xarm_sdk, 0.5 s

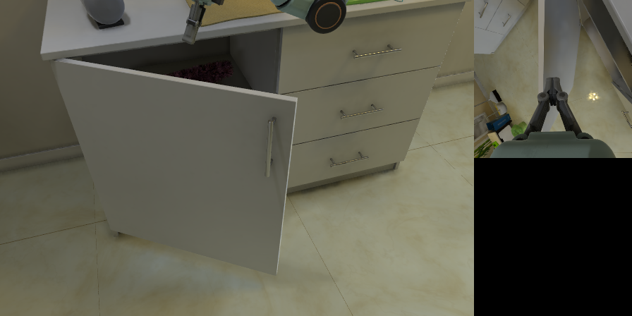R 452 -209 851, 47 -2 -88, -74 -55 -38, 0. Base. Camera 934 514 1252, -48 -56 -67, -75 66 -1
arm.set_servo_cartesian([452.3, -209.3, 850.8, -156.6, -15.5, -60.2])
arm.set_gripper_position(0)
base.move(0.0, 0.0, 0.0)

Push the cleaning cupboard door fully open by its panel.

arm.set_servo_cartesian([452.3, -209.3, 806.1, -156.6, -15.5, -60.2])
